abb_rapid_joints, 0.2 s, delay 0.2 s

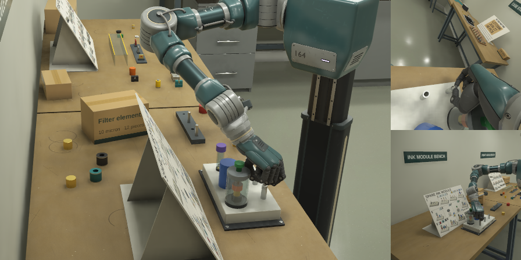R joints 84 29 -110 103 -72 37 137, 407 76 75, -4 3 -100, -21 98 4, 0, tips 17 36 106, 19 55 108, 6 45 63, -10 43 56, -22 42 51. Torso joints 761. Base. Camera 1503 671 803, -72 -54 -43, -61 79 5
MoveAbsJ [84.0,29.0,-109.8,103.4,-72.1,36.9,137.3], vmax, fine, tool0;
g_MoveTo 0.0;
Set_thumb [17.2,36.2,105.6];
Set_index [19.0,55.0,107.9];
Set_middle [6.4,44.7,62.9];
Set_ring [-10.0,42.5,56.0];
Set_little [-21.8,41.7,50.7];
Set_torso [760.9];
Set_base [0.0,0.0,0.0];

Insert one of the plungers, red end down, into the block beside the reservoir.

MoveAbsJ [83.9,29.0,-109.9,103.4,-72.3,36.8,137.2], vmax, fine, tool0;
g_MoveTo 0.6;
Set_thumb [18.6,40.3,103.3];
Set_index [19.7,49.6,104.9];
Set_middle [6.5,44.7,62.8];
Set_ring [-10.1,42.7,55.9];
Set_little [-21.4,41.7,50.5];
Set_base [0.0,-0.1,0.0];
